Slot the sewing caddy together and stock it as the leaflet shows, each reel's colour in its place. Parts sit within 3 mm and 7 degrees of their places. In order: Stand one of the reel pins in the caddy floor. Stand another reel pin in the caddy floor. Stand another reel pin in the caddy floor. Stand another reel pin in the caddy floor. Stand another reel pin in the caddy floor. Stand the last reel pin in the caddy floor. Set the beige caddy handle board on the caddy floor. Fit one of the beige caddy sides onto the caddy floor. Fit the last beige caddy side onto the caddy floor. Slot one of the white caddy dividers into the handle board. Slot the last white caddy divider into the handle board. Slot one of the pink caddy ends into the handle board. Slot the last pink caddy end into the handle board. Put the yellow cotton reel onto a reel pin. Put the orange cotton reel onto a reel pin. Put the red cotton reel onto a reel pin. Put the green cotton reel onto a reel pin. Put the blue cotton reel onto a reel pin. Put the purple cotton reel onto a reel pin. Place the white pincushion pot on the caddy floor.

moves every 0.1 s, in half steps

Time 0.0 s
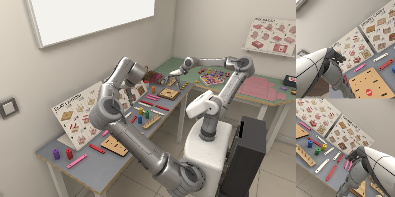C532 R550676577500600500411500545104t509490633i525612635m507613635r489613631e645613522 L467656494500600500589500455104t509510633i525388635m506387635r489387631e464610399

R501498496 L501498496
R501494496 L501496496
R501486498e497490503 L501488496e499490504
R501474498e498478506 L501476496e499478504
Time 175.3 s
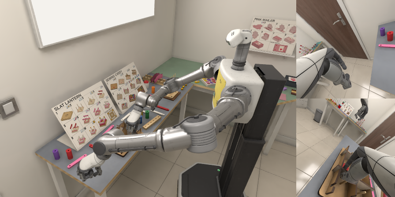C532 R481718495493600496448493415004t516536634i517565635m507547576r489543571e550679588 L442689390500600500596500528007t517466623i518433624m507453580r489457571e544607371

R504456507498502499500m500499504
R509454527498506499500i499500500m500500501
R513462551500512500500m500501501
R519470577501518498500
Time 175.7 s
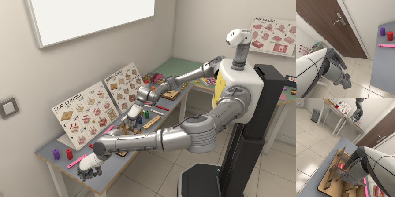C532 R482709501493600496444493418004t516536634i517566636m507547580r489544571e551677594 L442689390500600500596500528007t517466623i518433624m507453580r489457571e544607371

R524474597501520498500
R526480606501522498500
R527482609499522498500
R527486609501522498500
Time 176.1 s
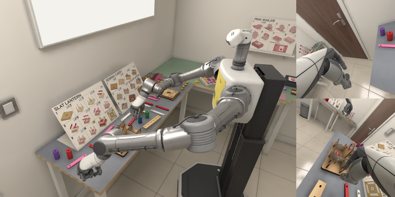C532 R487705520493600497433493426005t516536634i517566636m507547580r489544571e561678610 L442689390500600500596500528007t517466623i518433624m507453580r489457571e544607371

R525488608501522498500
R525490608501524498500
R527490609501524498500
R527490609501522498500
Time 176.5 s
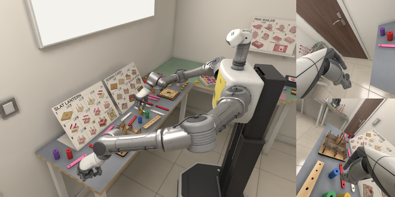C532 R493702546494600497420493441005t516536634i517566636m507547580r489544571e575676625 L442689390500600500596500528007t517466623i518433624m507453580r489457571e544608371

R525490608501522498500
R525492608501522498500
R527494609501522498500
R527494611501524498500
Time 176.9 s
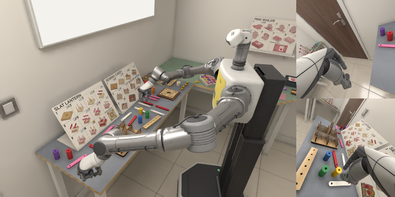C532 R498701569494600498411494455005t516536634i517566636m507547580r489544571e590672637 L442689390500600500596500528007t517466623i518433624m507453580r489457571e544608371

R525492608501522498500
R526494606501522498500
R526494606501522498500
R525494608501522498500
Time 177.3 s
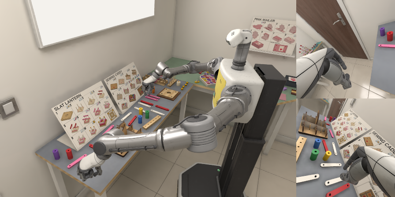C532 R503700590495600498405495469005t516536634i517566636m507547580r489544571e606664646 L442689390500600500596500528007t517466623i518433624m507453580r489457571e544608371

R527494609501524498500
R527496609501524498500
R525496608501522498500
R526496606502522499500
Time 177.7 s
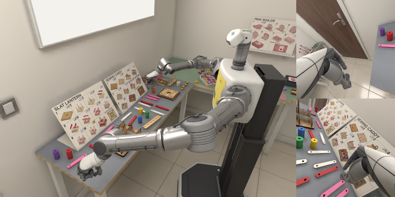C532 R509699616496600499401496488005t516536634i517566636m507547580r489544571e619656651 L442689391500600500596500528007t517466623i518433624m507453580r489457571e544608371

R526496606502522499500
R526498606500522500500
R528498607500524500500
R528498607501524498500
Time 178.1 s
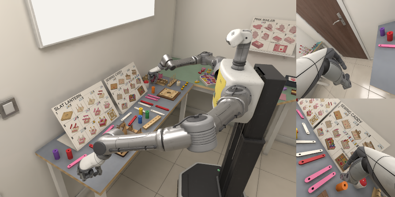C532 R515698640497600499400497505005t516536634i517566636m507547580r489544571e630648654 L442689391500600500596500528007t517466623i518433624m507453580r489457571e544608371

R526498606501522498500
R526498606502522499500e517470505
R526496606502522499500
R526498606501524498500
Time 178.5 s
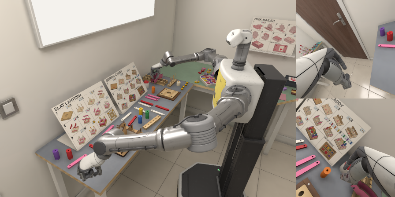C532 R520698663498600500402498522005t516536634i517566636m507547580r489544571e635641655 L442689391500600500596500528007t517466623i518433624m507453580r489457571e544608371

R526500606501524498500
R528500607502522499500
R528500607502522499500
R526502604502522501500
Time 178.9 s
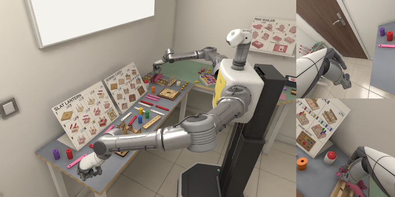C532 R526698687499600499408500538005t516536634i517566636m507547580r489544571e636639655 L442689391500600500596500528007t517466623i518433624m507453580r489457571e544608371

R524506597502522501500
R519510577501518498500
R514510556501514498500
R509506529
